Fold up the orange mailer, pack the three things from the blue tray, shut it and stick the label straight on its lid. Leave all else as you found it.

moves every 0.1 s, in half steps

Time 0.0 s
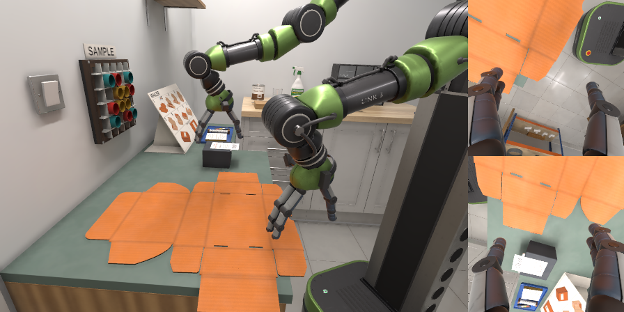C521 R490560447500600500407500464126t500425646i512574647m488574647e553474461 L540578359500600500593500536126t500575645i512426647m488426647e602485366

R504496500 L504498500
hold
hold
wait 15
R504498498498498502500t500501500i500499500m500499500 L500496500500502502500t500499500i500501500m500501500
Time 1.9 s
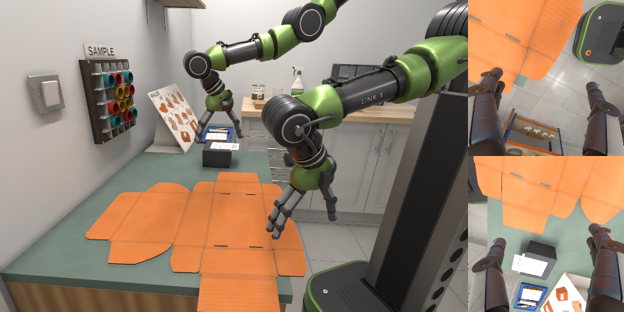C521 R490560447500600500407500464126t500425646i512574647m488574647e552474461 L540578359500600500593500536126t500575645i512426647m488426647e602485366

R494502478495488510500t500509500i500491500m500491500 L486494495505510512500t500491500i500509500m500509500
R487508457487478519500t500512500i500488500m500488500 L467490490508520524500t500488500i500512500m500512500
R483510437484468523500t500511500i500489500m500489500 L455486485510530531500t500489500i500511500m500511500
R487508429482462525500t500510499i500490499m500490499 L451480483510536533500t500489500i500511500m500511500
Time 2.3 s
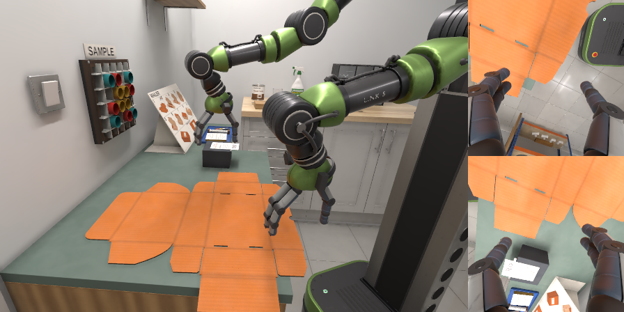C521 R488561443495600496410494458112t500435646i512563647m488563647e555476460 L537577358493600503595506530112t500565646i512436647m488436647e603486366

R493504424482458525500t500511500i500489500m500489500 L455476483510540533500t500489500i500511500m500511500
R501502424482456523500t500511500i500489500m500489500 L459474483510540533500t500489500i500511500m500511500
R507496425484456523500t500512500i500488500m500488500 L463470483508542533500t500489500i500511500m500511500
R513494425485454521500t500511497i500489496m500489496 L465468482506542532500t500489497i500511496m500511496
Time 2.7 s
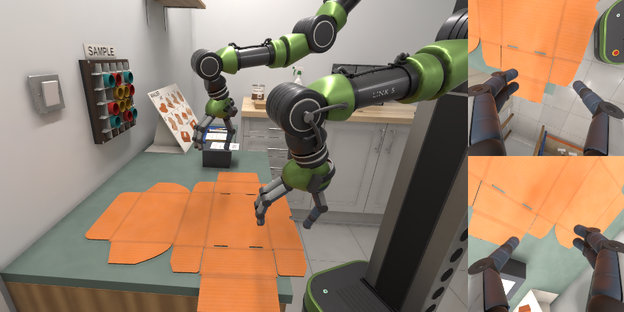C521 R486562429483597482425476438083t500449646i512549647m488549647e562482458 L528573355475596513597524508084t500551646i512450647m488450647e606488365

R519492426485454519500t500511493i500489492m500489492 L469466482504544530500t500489493i500511492m500511492
R523488428487452519500t500513486i500487485m500487485 L473464482502544528500t500488487i500513486m500513486
R529486430487452519500t500512486i500488487m500488487 L479462481500546528500t500488486i500512487m500512487
R537484433489452519500t500509492i500493494m500493494 L483460481500546526500t500490492i500507494m500507494
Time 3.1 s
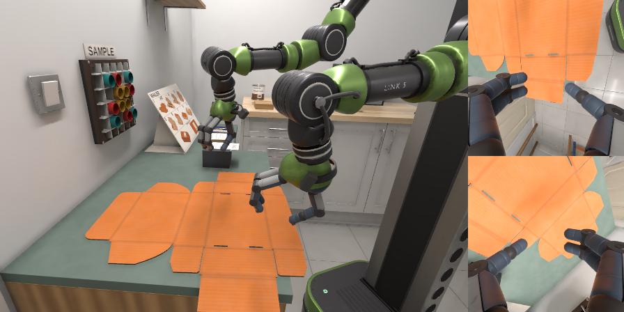C521 R489560417480593470446464424050t500465634i512532634m488532634e569487456 L523568353464591522591539485052t500536634i512467634m488467634e609490364

R543482435491452517500t500503498i500498499m500498499 L489460481498546524500t500496499i500502499m500502499
R548480440491452517500t500501499i500499499m500499499 L493460480496546522500t500499498i500501498m500501498
R554478442493450515500t500501499i500500499m500500499 L496458478494548523500t500499498i500502498m500502498
R558476448495450514500t500508496i500495498m500495498 L502458478491548521500i500502498m500502498
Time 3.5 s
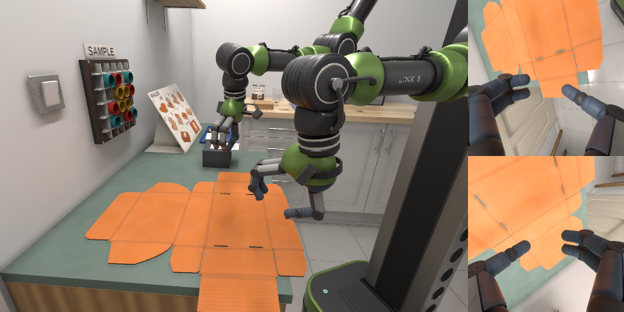C521 R495558408480590462468457415044t500469631i512530632m488530632e578492456 L521562350460587530580549465044t500531631i512470632m488470632e612492363

R565474451495450514500t500502499i500498499m500498499 L506458477491548519500i500503499m500503499
R569474455497450514500 L510458475489548517500t500494497i500507498m500507498
R575472460497450514500 L516460475489550515500t500499500i500501500m500501500
R580470466499448512500 L520460472487550513500
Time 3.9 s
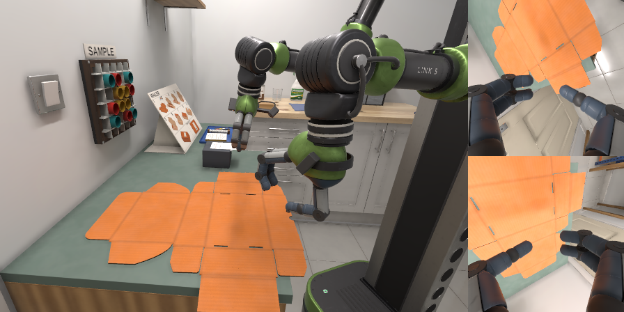C521 R507554399486588454499454411039t500472629i512527630m488527630e587497457 L522555346461584537560554441036t500527628i512475630m488475630e616494362

R586468474501448512500 L524458472485550511500
R591468479503448510500 L528458470483548509500
R600468491507450508500 L536460469482548507500
R600468499508454503500 L538462469482546505500
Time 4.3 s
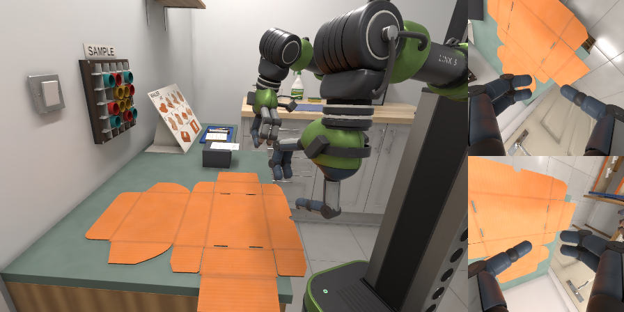C521 R519549396493588452524455414039t500471629i512528630m488528630e597501460 L525550342466585540541552425039t500529630i512473630m488473630e620496362

R576476503506466502500 L530472478486534503500
R546486503504480500500
R520494503
hold
